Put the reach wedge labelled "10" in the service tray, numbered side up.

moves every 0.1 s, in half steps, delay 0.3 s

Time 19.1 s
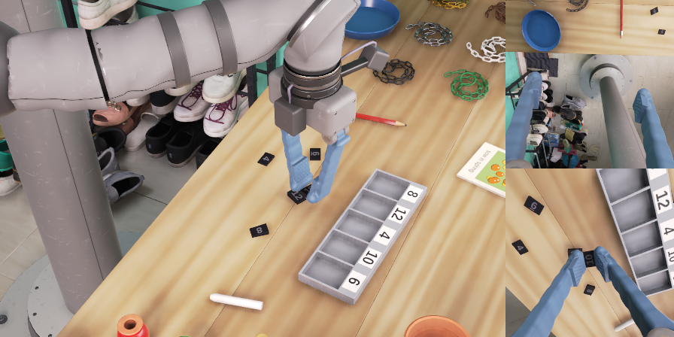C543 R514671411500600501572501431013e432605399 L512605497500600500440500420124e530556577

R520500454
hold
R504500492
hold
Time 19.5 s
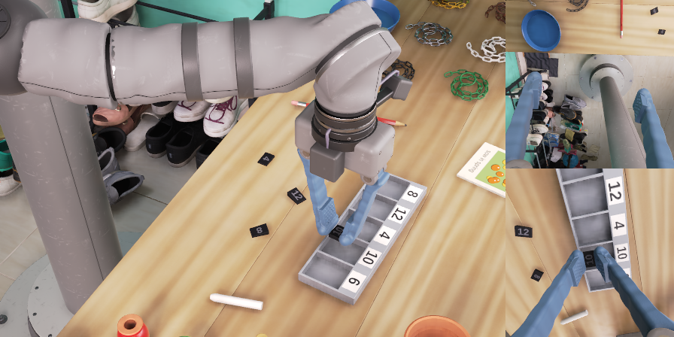C543 R520671397500600501583501444013e437601402 L512605497500600500440500420124e530556577

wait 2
R502504499
R502510499
R502516499500498500500
R500522500
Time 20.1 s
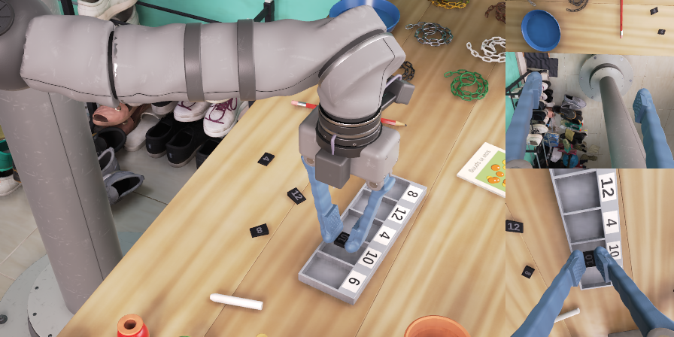C543 R521671395500600500583500445013e438601402 L513605497500600500440500420124e530556577

R500520500
R500518500
R500512500
R500508500500500500510
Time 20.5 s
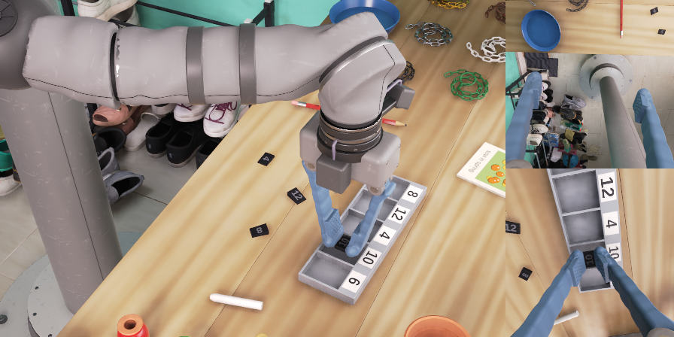C543 R521674395500600500584500446013e438602404 L512605497500600500440500420124e530556577

hold
hold
hold
R500500500500500500497
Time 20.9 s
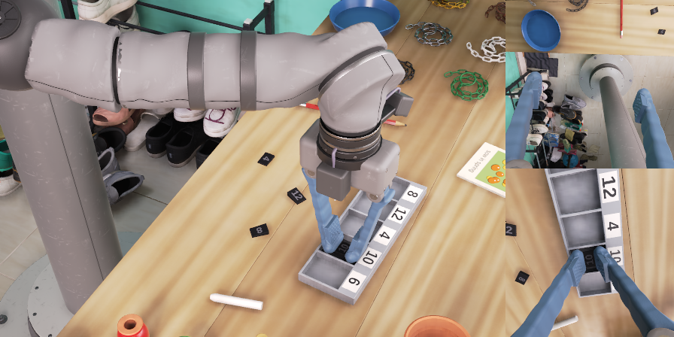C543 R521676395500600500584500446013e438603404 L512605497500600500440500420124e530556577

hold
hold
hold
hold
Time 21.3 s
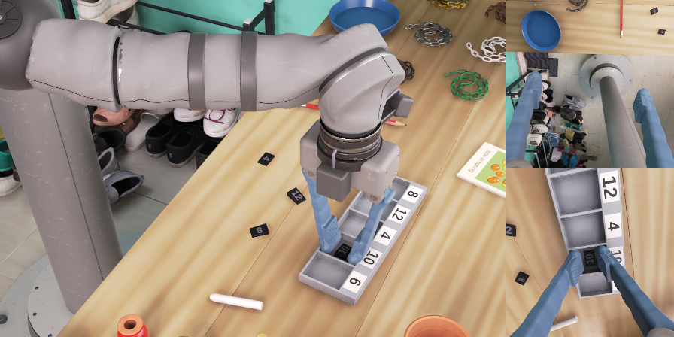C543 R521676395500600500584500446020e438603404 L512605497500600500440500420124e530556577

hold
R499482498
R499458498500500500540
R500422500500500500540
R500398500500500500540
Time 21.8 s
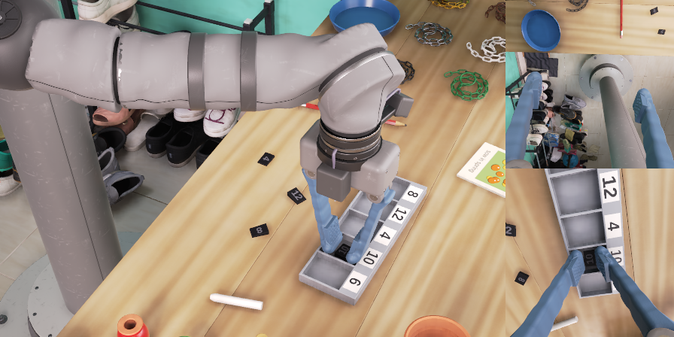C543 R521675395500600500584500446016e438602404 L513605497500600500440500420124e530556577

R501396502501500502540
R499414498501500502540
R500446500
hold
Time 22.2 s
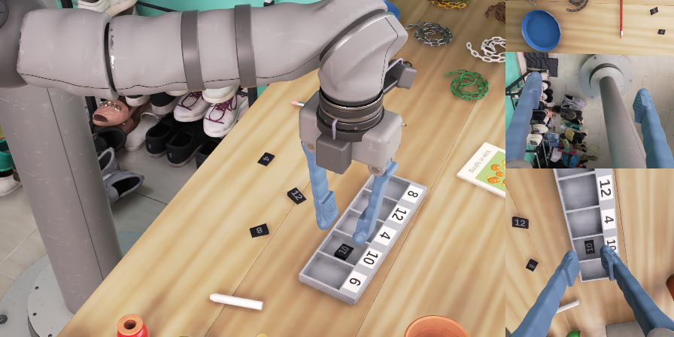C543 R521661395501600500584499446054e437598400 L512605497500600500440500420124e530556577

hold
hold
hold
hold
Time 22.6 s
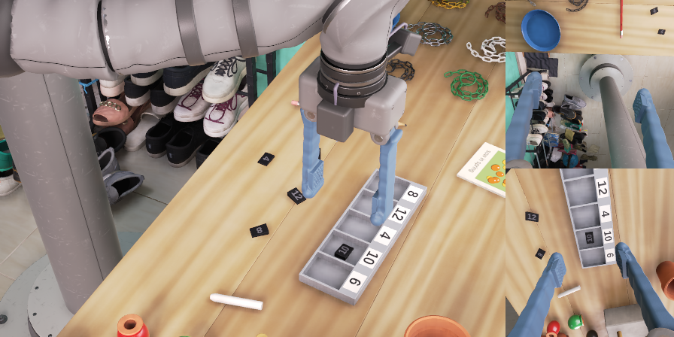C543 R521655395500600500584500446070e438594399 L512605497500600500440500420124e530556577

hold
hold
hold
hold
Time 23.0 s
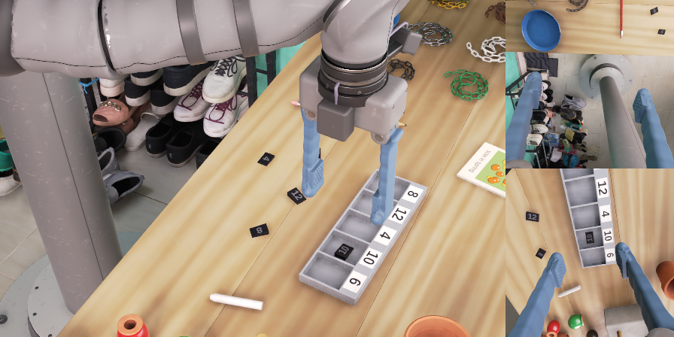C543 R521655395500600500584500446070e438594399 L512605497500600500440500420124e530556577

hold
hold
hold
hold
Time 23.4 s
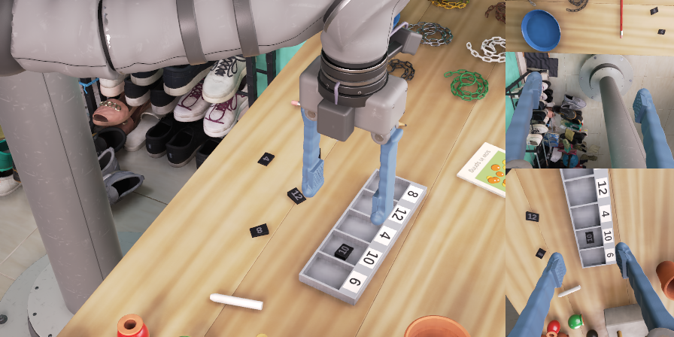C543 R521655395500600500584500446070e438594399 L512605497500600500440500420124e530556577

done
